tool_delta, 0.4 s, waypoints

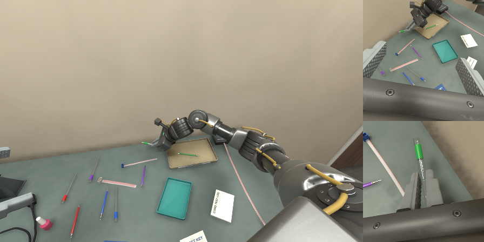R -133 576 552, -66 71 24, 16 -18 97, 10. L -298 244 159, 51 48 72, 73 20 -65, 110. Camera 643, 0 62 79, 100 0 0

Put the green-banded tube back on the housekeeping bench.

R549480524520490497497 L500500500
